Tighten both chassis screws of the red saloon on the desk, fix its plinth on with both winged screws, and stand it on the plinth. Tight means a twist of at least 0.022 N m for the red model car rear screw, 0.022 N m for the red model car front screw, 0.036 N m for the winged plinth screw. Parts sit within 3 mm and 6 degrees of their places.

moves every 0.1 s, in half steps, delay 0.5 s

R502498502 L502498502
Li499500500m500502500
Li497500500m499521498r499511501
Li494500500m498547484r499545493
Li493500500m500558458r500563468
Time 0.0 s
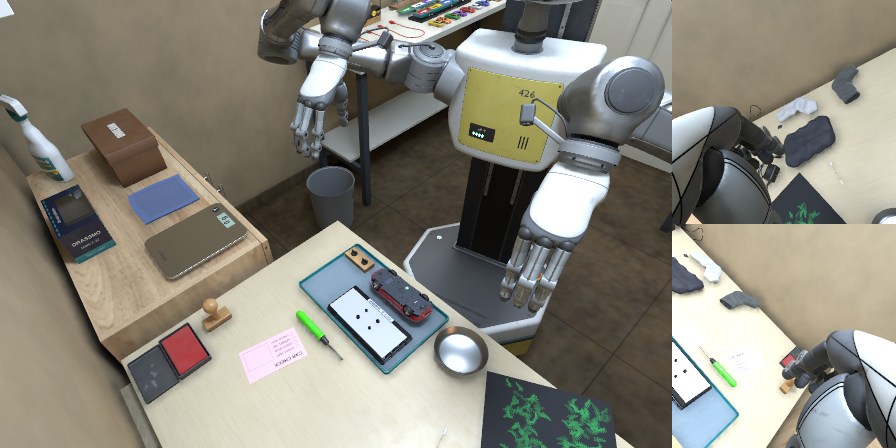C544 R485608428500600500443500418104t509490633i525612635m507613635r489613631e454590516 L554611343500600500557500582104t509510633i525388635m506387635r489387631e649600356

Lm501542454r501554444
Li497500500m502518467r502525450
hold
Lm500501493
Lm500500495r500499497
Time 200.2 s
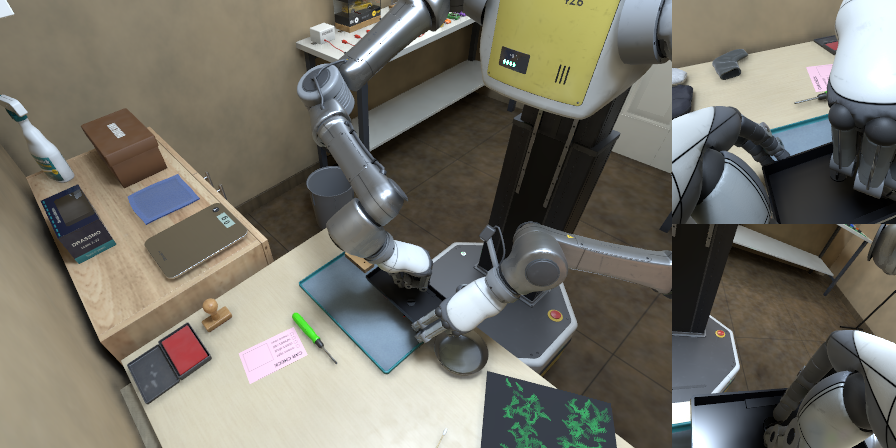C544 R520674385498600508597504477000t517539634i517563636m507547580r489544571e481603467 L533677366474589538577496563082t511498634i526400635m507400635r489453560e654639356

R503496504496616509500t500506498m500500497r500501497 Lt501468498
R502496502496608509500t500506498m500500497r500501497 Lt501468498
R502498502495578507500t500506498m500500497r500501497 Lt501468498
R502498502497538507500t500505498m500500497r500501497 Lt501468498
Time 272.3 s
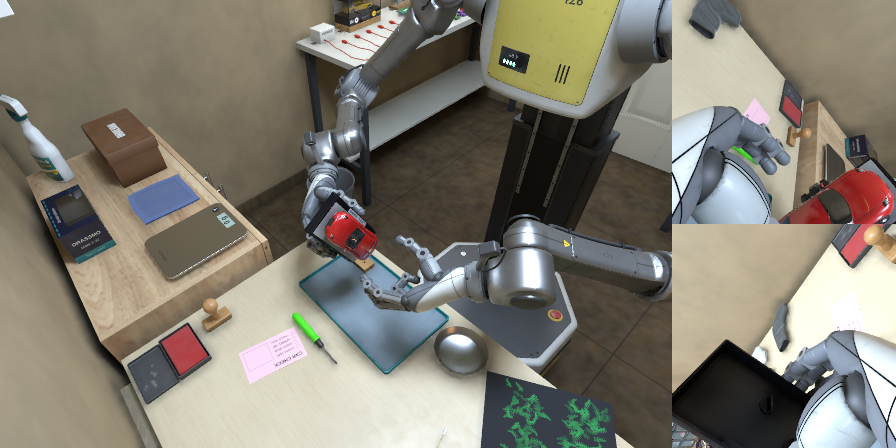C544 R488638392561498421432550446082t511502634i525600636m506601635r489601631e501636531 L507639370437504578566450556077t511496634i525403636m507402635r489457571e643643358

Rt502541495
Rt502541495r500493501
Rt502541495 L496498509502500500500t500499500i500501500m500501500
Rt502541495 L484498523502498502500
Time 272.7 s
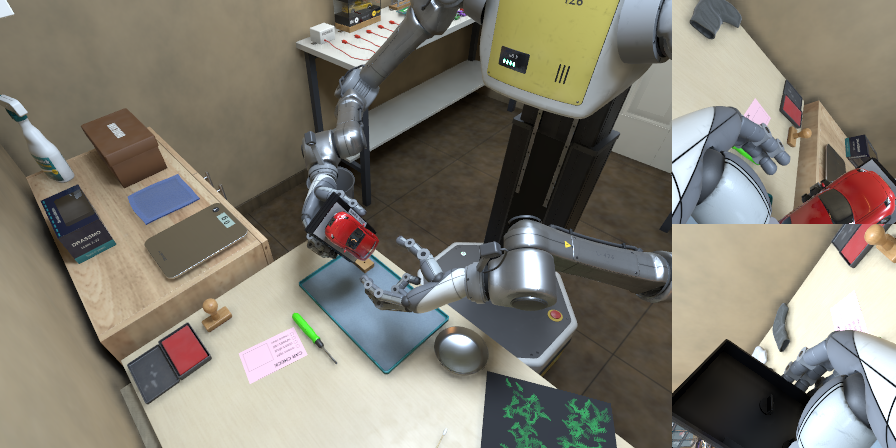C544 R488638392561498421432550446082t511502634i525600636m506601635r489601632e501636531 L507639370437504578566450556077t511496634i525403636m507402635r489457571e643642358

Rt502541495r500494500 L472500538502496502500
Rt502541495 L464500547504496501500
Rt502541495 L462500550504498501500
Rt502541495 L466500547
Rt502541495r500493501 L472498538500498502500
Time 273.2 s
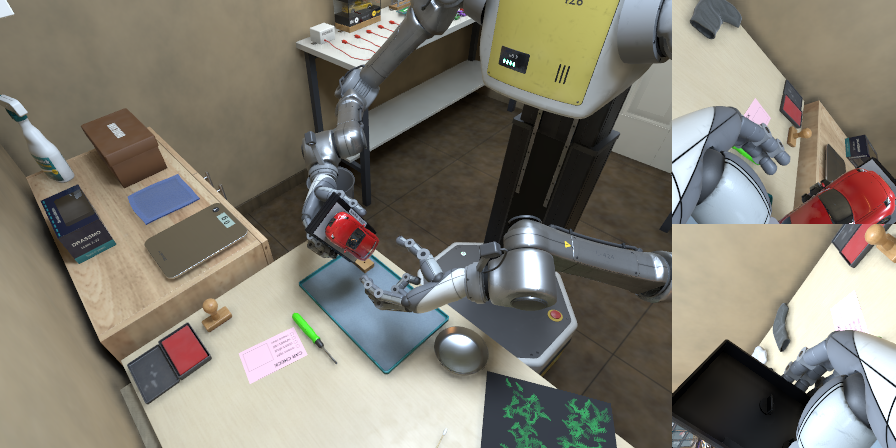C544 R489638392561498421432550446082t511502634i525600636m506601635r489601631e502636530 L507639371437504578566450556077t511496634i525403636m507403635r489457571e643643358

Rt502541495 L479498528
Rt502541495 L487498519
Rt502541495r500494500
Rt502541495
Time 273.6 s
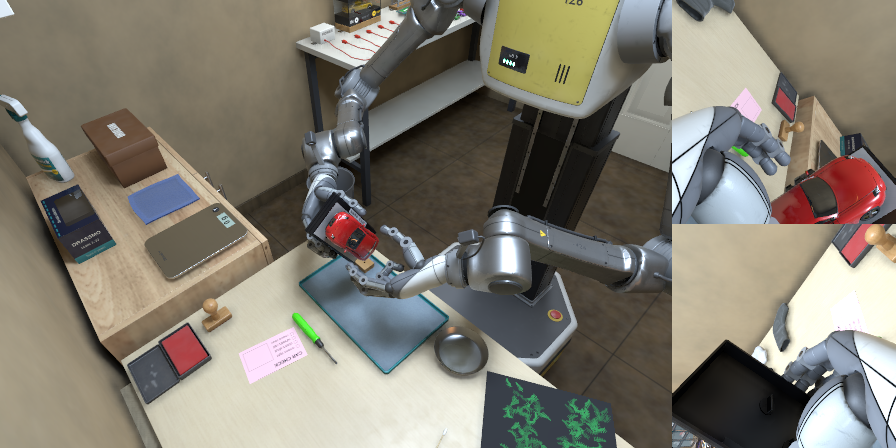C544 R488638392561498421432550446082t511502634i525600636m506601635r489601631e502636530 L500639379436501577566449556075t511495634i525403636m507403635r489457571e635648366

Rt502541495
Rt502541495r500493501
Rt502541495 Lt501496500i501503500m500503500
Rt502541495 L502498502t501495500i501504500m500505500
